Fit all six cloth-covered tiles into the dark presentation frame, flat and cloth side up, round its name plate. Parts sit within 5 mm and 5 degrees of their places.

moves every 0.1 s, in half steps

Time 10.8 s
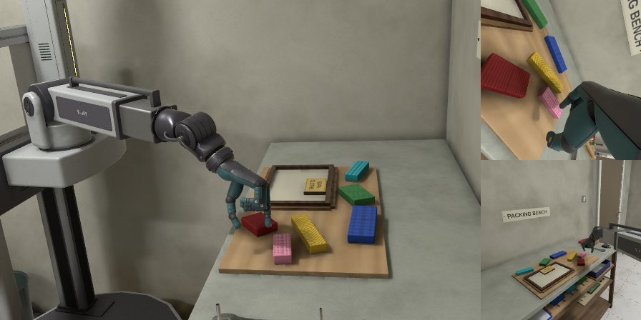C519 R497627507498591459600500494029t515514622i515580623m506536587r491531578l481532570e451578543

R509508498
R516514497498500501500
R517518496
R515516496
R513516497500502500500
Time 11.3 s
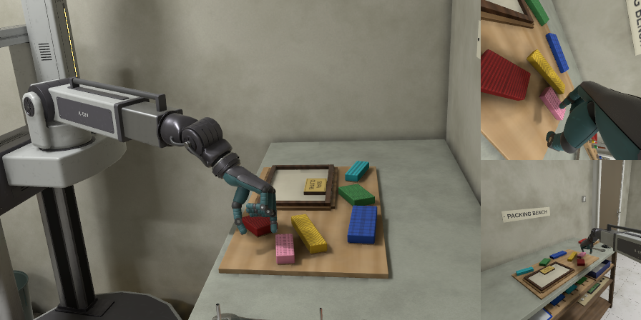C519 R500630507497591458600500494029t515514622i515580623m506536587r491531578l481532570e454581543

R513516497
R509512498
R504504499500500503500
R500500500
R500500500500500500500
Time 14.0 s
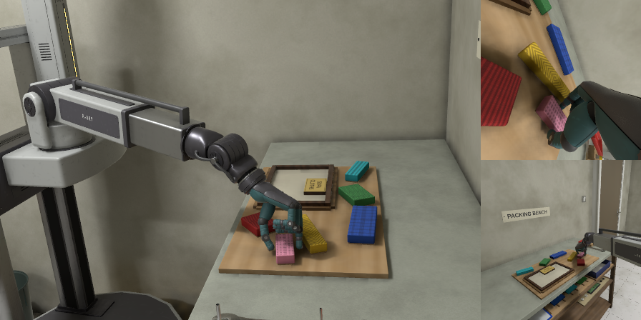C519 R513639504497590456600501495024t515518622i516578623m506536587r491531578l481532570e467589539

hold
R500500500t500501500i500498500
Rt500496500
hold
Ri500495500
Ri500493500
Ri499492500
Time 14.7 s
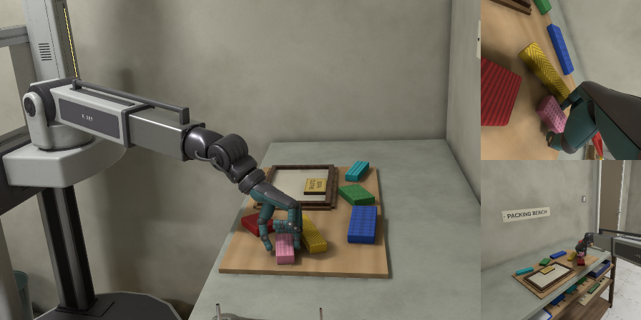C519 R513639504497590456600501495025t515514622i516571623m506536587r491531578l481532570e467589539

Ri500492500
Ri500493499
Ri501494499
Ri500499500
Rt501511498i501494499m500499499r500500498l501500499
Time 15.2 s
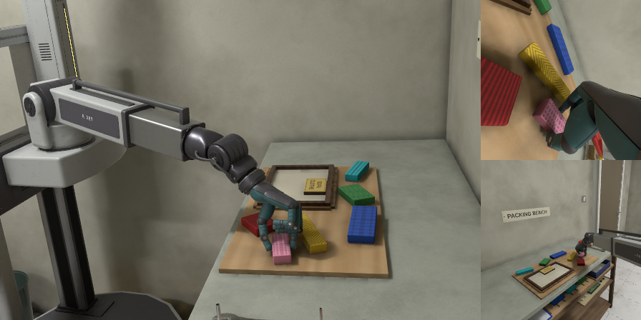C519 R513639504497590456600501495022t515514622i516565623m506536587r491531578l481532570e467589539

Rt501519496i502486497m500498496r500499496l502500497
Rt501524494i503479494l502499496
Rt501522495m500498496r500499496l502499496
Ri504477493m500498496r500499496l502499496
Rt502522495m500498496r500499496l501499496
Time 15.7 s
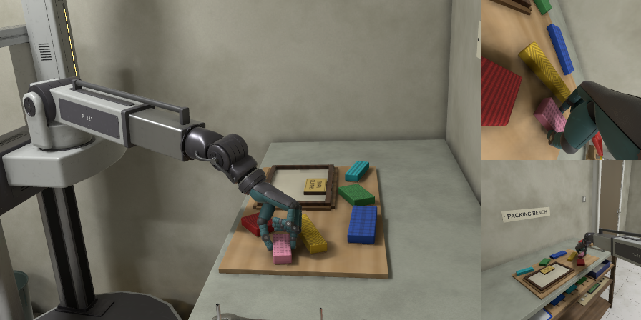C519 R513639504497590456600501495017t515517622i516564623m506534581r491530574l483531564e467589539

Rm501499496r500499496l501499496
Rm501499496r500499496l501499496
Rm500499496r500499496l501500497
Rm500499496r500499496
Rm500499496r500499496l500501499
R500490500
R501470502m500500497r500500496l500501499
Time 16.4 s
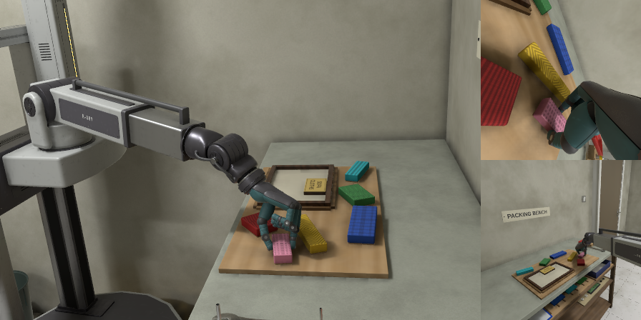C519 R513638504497590456600501495016t515517622i517564623m507532574r492528568l483530558e467588539

R502446506
R506426513
R514428538500502500500t503523495m500501498r500500497l501500499
R524450571
R533474598499504498500
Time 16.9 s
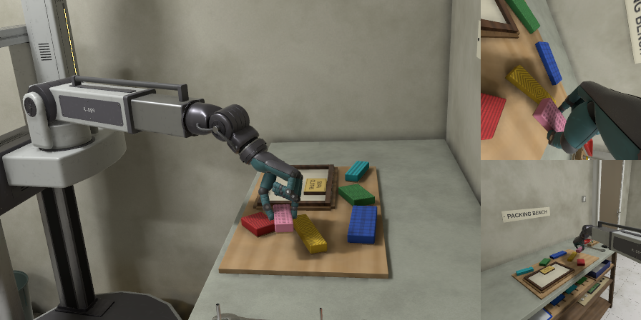C519 R516623512497590456600501495016t515517622i517564623m507532571r492528565l483531556e469576547

R537490608500504497500
R536498611500504497500
R535502609500504497500
R536502611500504497500
R536502611502504499500
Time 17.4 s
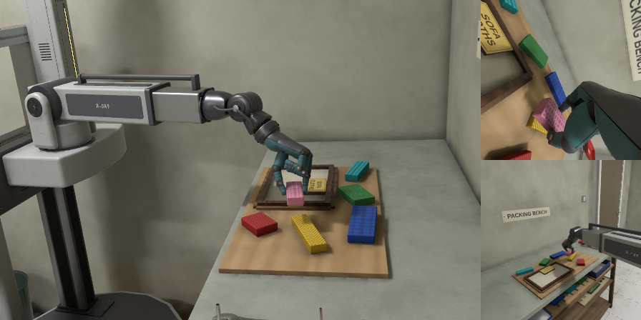C519 R525622541498590456600498491016t516517622i517564623m507533570r492528565l483531556e475575572

R538500609502504499500
R538500609502504499500
R538500612500504497500t504523494m500500499r500501498
R536502611
R535502609502504499500
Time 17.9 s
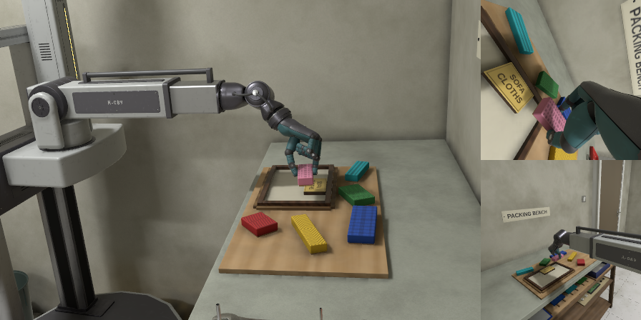C519 R534622570498590456599496487016t517517622i517564623m507533570r492529564l483531556e483576597

R536500611502504499500
R537500608500504497500
R537500608500504497500
R534502605
R533506601502502499500
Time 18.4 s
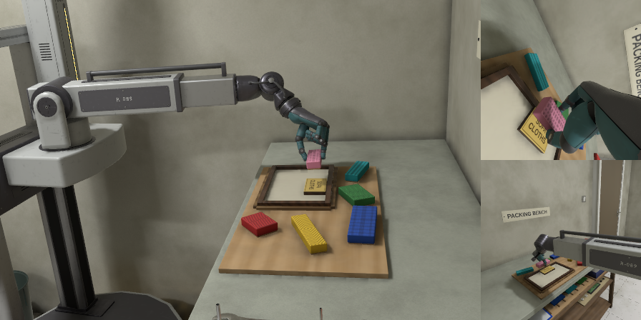C519 R544622599497590456598495483016t518517622i517564623m507533570r492529564l483531556e491576622

R527518582502502499500
R520532554500502500500
R511540528500502500500
R505542509
R502532499
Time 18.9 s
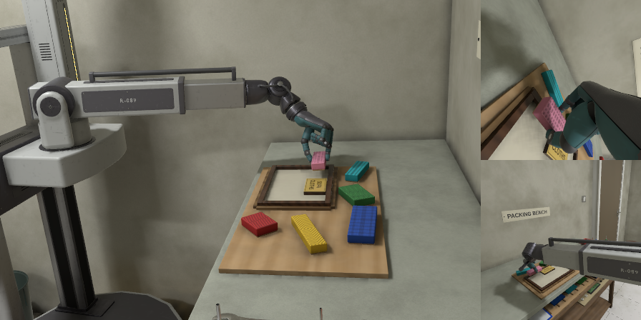C519 R548630612497589455598494481016t518517622i517564623m507533570r492529564l483531556e496583634

R500516497t501523495l500500501
hold
hold
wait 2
R500500497
R499500496
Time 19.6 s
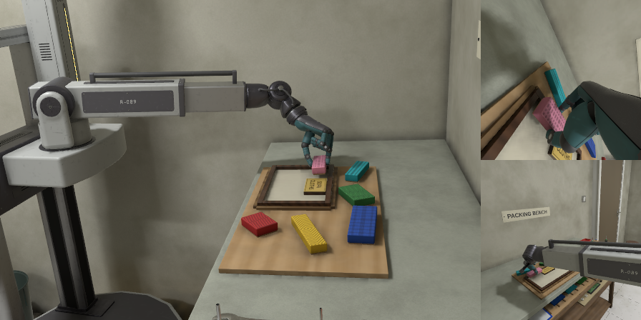C519 R548632612497590456598494482016t517517622i517564623m507533570r492529564l483531556e496585634

hold
hold
hold
R505502496495502504500
R507504496492504506500
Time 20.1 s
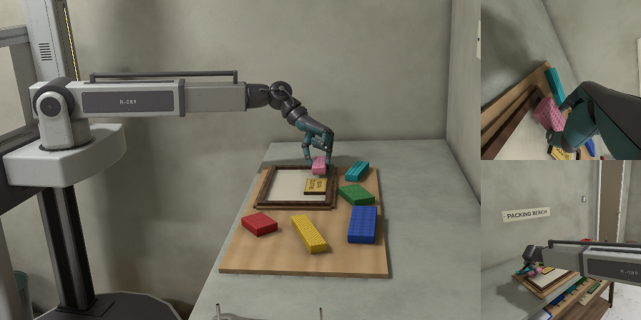C519 R548632612495589454598495481016t517517622i517564623m507533570r492529564l483531556e497585634

R509510495491504508500
R507514496492504506500
R505520496494502505500
R502520499
R499514498
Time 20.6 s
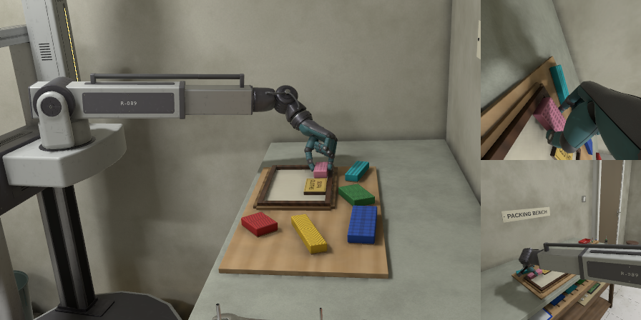C519 R549636611491586450598498479016t517517622i517564623m507533570r492529564l483531556e501589636

hold
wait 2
Rt501512498i501489498r500500499
Rt500501500i500501500r500500499l499500500
Rt500499500r499500500l499500500
Rr499500500l501500500
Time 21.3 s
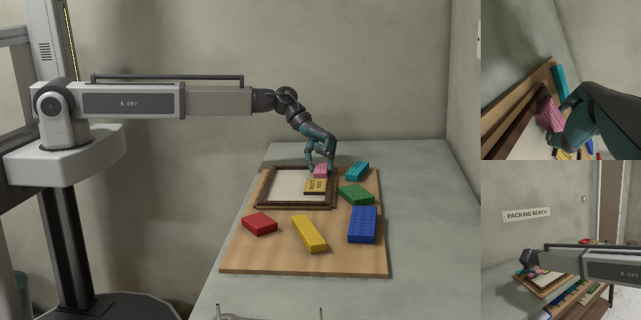C519 R549637611491586450598498479019t517515622i517565623m507533570r492529564l482531556e501589636

Rt500499500i500501500r500500501l501500500
Rr501500500
Rt500496499i500506500m500500501r500500501l500500501
Rt499494499i499516500m500501508r500500505l500500506
Rt499493499i499522499m500502509r499501510l500499507
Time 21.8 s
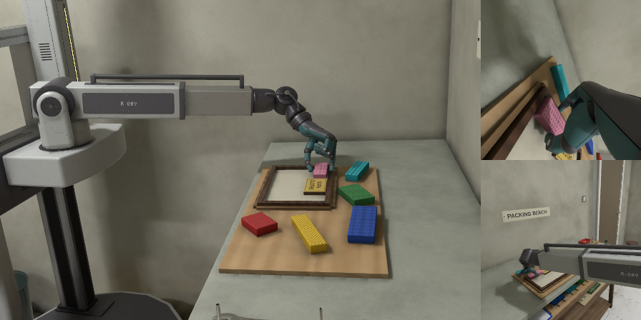C519 R549637611491586450598498479029t516510622i517575623m507533574r492529567l482530559e501589636

Rt498497500i498519499m500502509l500501507
Rt499501500i499506499m499503508r499501506l500501507
Rt499503500i499498500m499502507r500502505l500502507
Rt500503500m499501506l500501506
Rl500501502
Rl500501502
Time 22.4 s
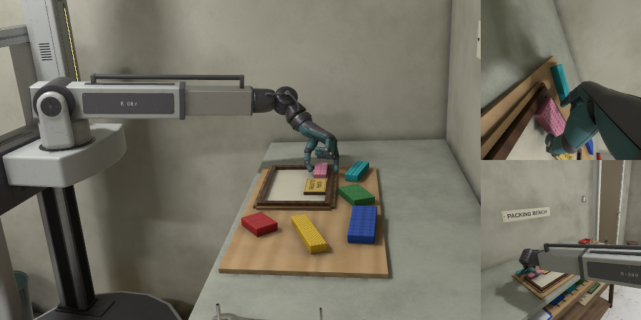C519 R549637611491586450598498479034t515511622i515584623m506536586r492531578l482532569e501589636

Rm500501501
R500490497
R500474497
R507462496507502499500t500502500i500498500l500500501
R516462494519506497500
R525470492529508494500i500497500
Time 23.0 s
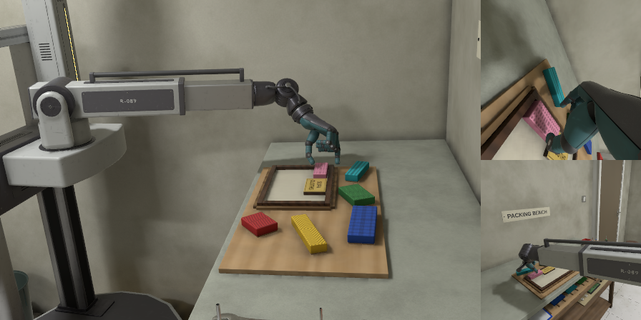C519 R551630611491589455597499477032t515512622i515583623m506536587r492532578l482532570e502583634

R528482492533508493500i500495500
R528488492535508491500t500506500i500490501m500499498r500499497l501500499
R526492491535508491500t500501500i500499500m501500500r499500500l500500501
R528494489535510489500t500501500m500500501
R529496491535510489500r500500501
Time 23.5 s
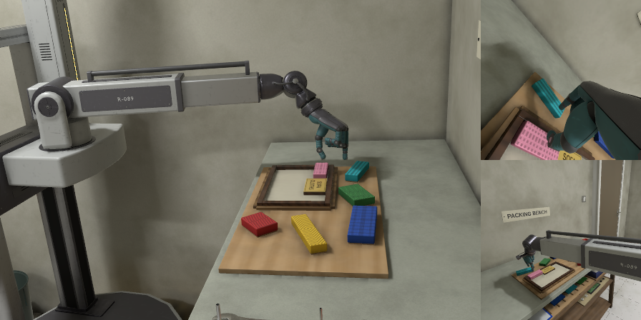C519 R558628610495599484595500469027t515515622i515578623m506536586r491531578l482532570e507577623

R526498491534510487500
R526500491532508488500
R526502491534508487500r500500499
R528502492534508487500
R526502491532508486500
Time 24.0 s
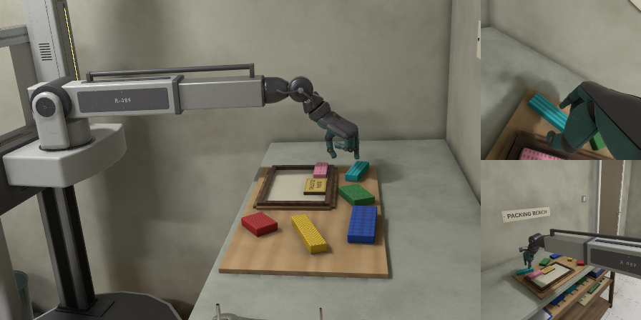C519 R565628610506599514592500462028t515515622i515580623m506536587r491532579l482532571e510578612

R525502492532508486500
R523504491532510486500
R525508492532510486500
R520514493524508488500
R512522495515504493500
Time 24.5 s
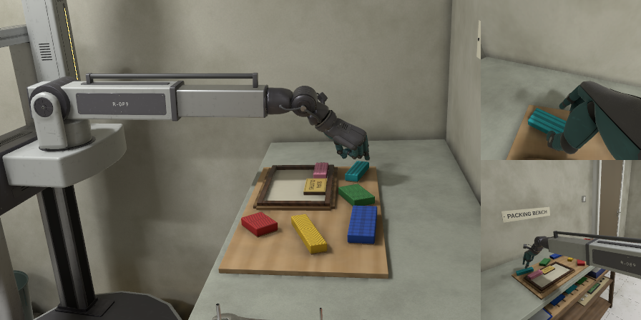C519 R572629609519590538589500455028t515515622i515580623m506536587r491532579l482532571e511584602

R506522498507502496500
hold
hold
R499500498
hold
hold
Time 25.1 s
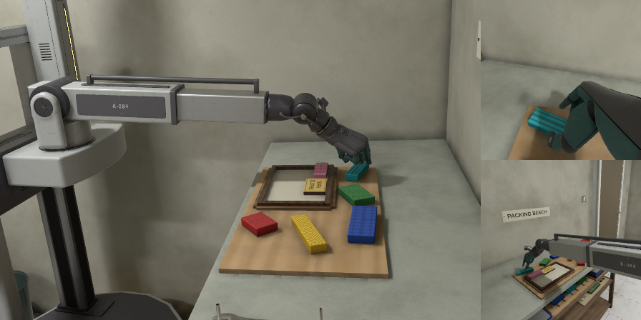C519 R573632609521589541589500454028t515515622i515580623m506536587r491532579l482532571e511587602

R500514500
R500526500
R499532498
R499528498
R499518498
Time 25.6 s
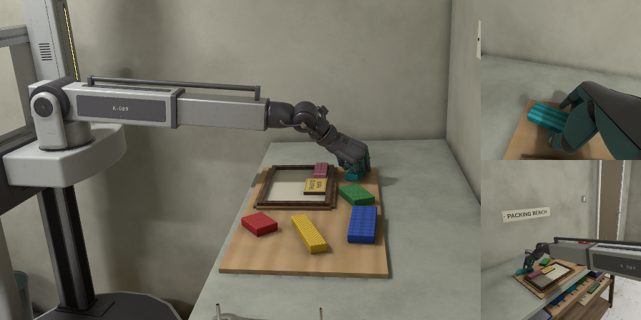C519 R573639609521589541589500454028t515515622i515580623m506536587r491532579l482532571e511592602

hold
hold
R502500499t500503500i500502500
Rt500504500i499500500
hold
Ri500499500
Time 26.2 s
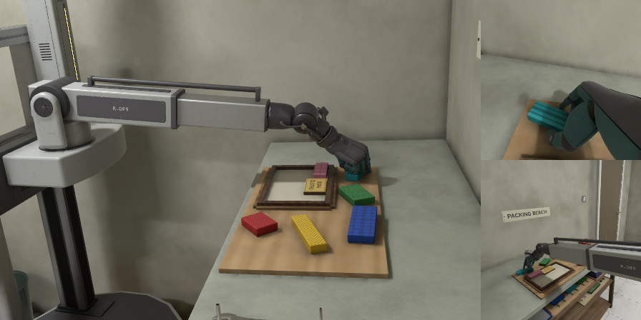C519 R573639609521589541589500454025t515518622i515580623m506536587r491532579l482532571e511593602

hold
Rt500501500
Rt500496500
Ri500499500
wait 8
Rt500502500i500502500m500500499
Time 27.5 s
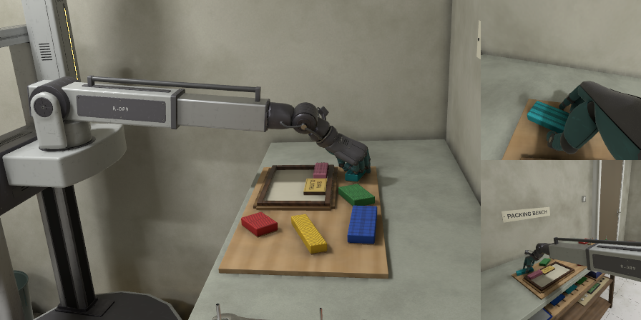C519 R573639609521589541589500454027t515515622i515578623m506536587r491532579l482532571e511593602

Rt500509499i500494500m500499497r500499497l501500498
Rt500502500i500501500m500500499r500500499l501500500
Rt500503500m500500501
Ri500501500
Ri500502500m500500501l500501501
Rt500502500
Rt500504500
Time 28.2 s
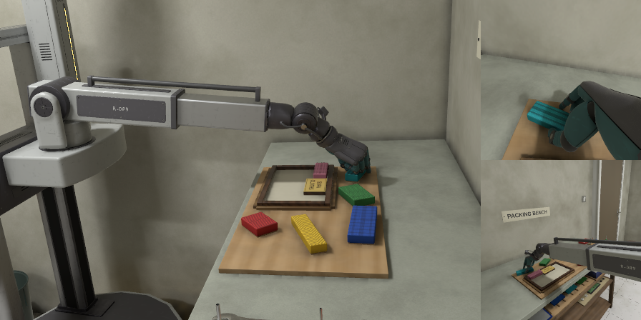C519 R573639609521589541589500454022t515520622i516579623m506536587r491532578l482532570e511593602

hold
Rt500503500
Rt500503500i500503500
Rt500503500i500505499
Rt500503500
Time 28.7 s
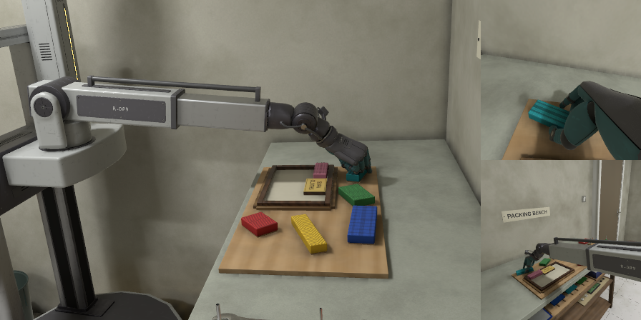C519 R573639609521589541589500454020t515525622i516583623m506536587r491532578l482533570e511593602

Rt500503500
Rt500503500
Rt500503500
Rt500503500
hold
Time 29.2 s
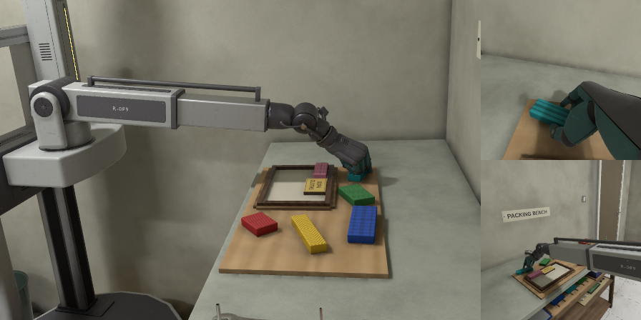C519 R573639609521589541589500454017t515528622i516584623m506536587r491532578l482533570e511593602

Rt500503500
hold
Rt500503500
Rt500503500
hold
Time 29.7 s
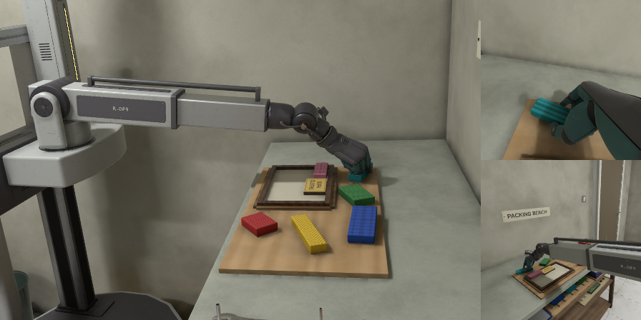C519 R573639609521589541589500454014t515532622i516584623m506536587r491532578l482533570e511593602

Rt499503500
Rt499503500
Rt500503500
Rt501504498i500493500m500500499l501500500
Rt502511495i501484500m500498496r500499496l501499497
Rt502518492i501476499
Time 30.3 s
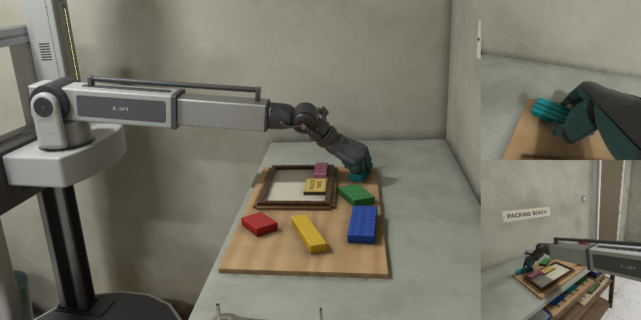C519 R573639609521589541589500454010t515533622i516582623m506535585r491531577l482532569e511593602

Rt502519492i501479499m500498496r500499496l502499496
Rt502521491i501479498m501498496r500499496l502500496
Rm501498496r500499496l502500496
Rm500499496r500499496l501499496
Rm500499496r500499496l500499496
Rm500499496r500499496l500499496
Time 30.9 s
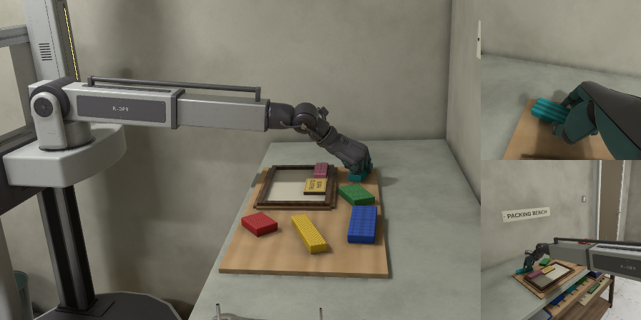C519 R573639609521589541589500454008t515534621i515581623m507532577r492529570l483530560e511593602

Rm500499496r500499496
Rm500499496r500499496l501500497
Rt502520492m500500496r500500496
R499488498
R499470498m500500497r500500497l500501499
R492450499500506500500
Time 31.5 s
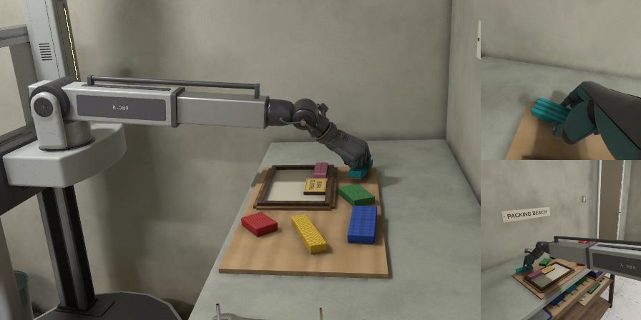C519 R573635609521589541588500453007t515534622i515581623m507532571r492529565l483531556e511590602

R480440504501516502500
R467446507501526502500
R457466511501534502500
R452484512503538503500
R451494513503540503500
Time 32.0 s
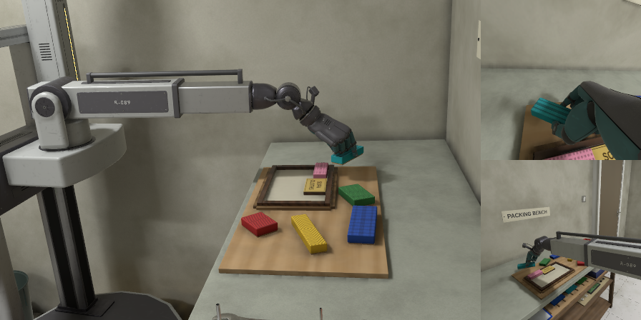C519 R563625612530589535573503432007t515534622i515581623m507532571r492529565l483531556e501581611

R452498512503540503500
R451500513503540503500
R451500513503540503500
R451502513503540503500
R451502513503540503500
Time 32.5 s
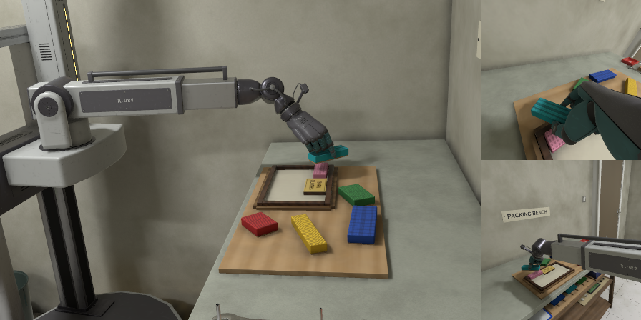C519 R550625615540588525544506410007t515534622i515581623m507532571r492529565l483531556e491580624

R454502513503540503500
R452502515504540502500
R451502513504540502500
R451502513504540502500
R454502513503540503500
